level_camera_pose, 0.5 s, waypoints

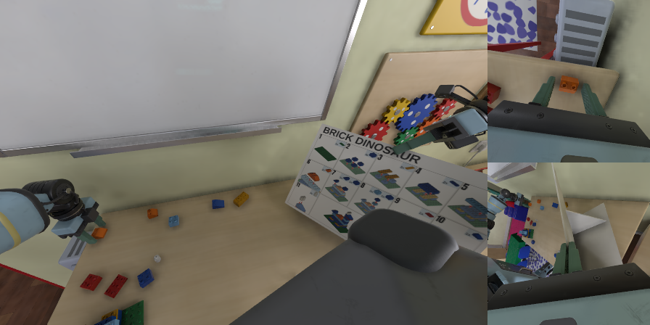R 400 245 340, -72 68 10, 56 49 67, 3. L -508 545 271, 1 100 0, -16 1 99, 51. Base. Camera 566, 0 65 76, 100 0 0
R600561335428568510556549567003 L373636318501600500484501599051 B500500500

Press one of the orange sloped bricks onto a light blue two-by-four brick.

R600561335427568510556550566000 L373636318501600500484500599000
